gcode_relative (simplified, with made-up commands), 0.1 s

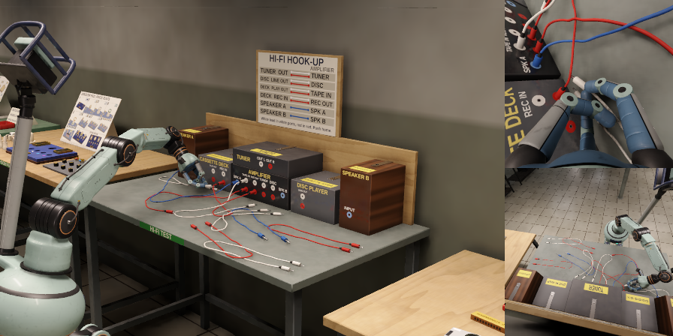R 665 73 31, 16 -69 -70, -14 69 -71, 13, tips 0 27 100, 6 -2 141, -9 1 142. Base. Camera -935 -1950 745, 66 71 -24, 73 -68 0

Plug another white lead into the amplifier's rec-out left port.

G91 G1 X-1.6 Y6.3 Z1.9 A0.0 B0.0 C0.0 S11.5
